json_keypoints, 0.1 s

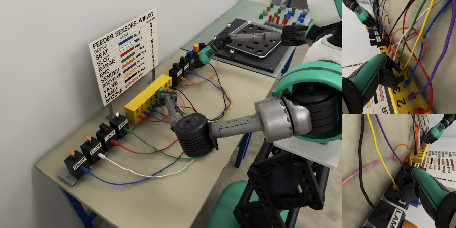R 610 -349 62, 69 -9 -72, -2 99 -15, 2, tips 16 35 124, 16 58 126, 7 45 63, -10 43 56, -22 42 51. L 608 61 62, 70 10 -71, -3 99 11, 2, tips 15 -35 124, 16 -59 125, 7 -45 63, -10 -43 56, -22 -42 51. Base. Camera 55 764 840, 40 -61 -69, -84 -55 -1
{"right": {"points": [527.1, -338.6, 148.9, 609.8, -360.4, 64.0, 609.4, -338.5, 60.8], "thumb": [15.7, 34.6, 124.1], "index": [15.7, 58.2, 125.9], "middle": [6.7, 45.2, 62.9], "ring": [-10.0, 43.2, 56.0], "little": [-21.6, 41.9, 51.1]}, "left": {"points": [525.0, 48.4, 147.6, 608.1, 71.3, 63.4, 608.8, 49.8, 61.1], "thumb": [15.2, -35.2, 123.9], "index": [15.8, -58.8, 125.2], "middle": [6.5, -45.0, 63.1], "ring": [-10.5, -42.8, 56.1], "little": [-22.0, -42.0, 50.7]}, "base": [0.0, 0.0, 0.000]}

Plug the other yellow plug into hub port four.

{"right": {"points": [528.3, -337.8, 148.6, 611.0, -360.0, 63.7, 610.5, -337.1, 60.4], "thumb": [15.7, 34.1, 124.1], "index": [15.8, 58.9, 125.8], "middle": [6.7, 45.3, 62.8], "ring": [-10.1, 43.3, 55.8], "little": [-21.9, 41.8, 51.6]}, "left": {"points": [527.0, 49.2, 146.7, 610.2, 72.8, 62.7, 610.9, 50.2, 60.2], "thumb": [15.2, -34.5, 123.8], "index": [15.8, -59.3, 125.1], "ring": [-10.7, -43.0, 56.1], "little": [-21.6, -42.0, 50.6]}}
